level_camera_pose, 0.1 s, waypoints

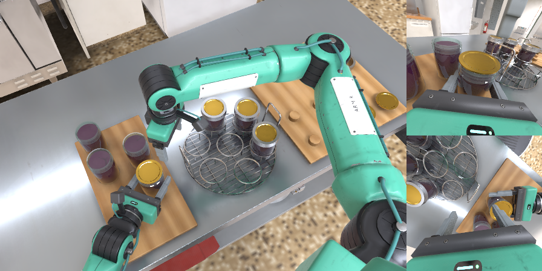R -97 726 421, 0 100 -1, -32 -1 -95, 85. L -149 827 371, 35 24 90, 93 0 -36, 65. Base. Camera 882, -2 86 52, 100 2 0
R476681355500600499468499405085 L463707343535524590593500464065 B500500500

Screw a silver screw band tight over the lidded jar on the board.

R484681365500600500485500401085 L463707343536524590593500463050
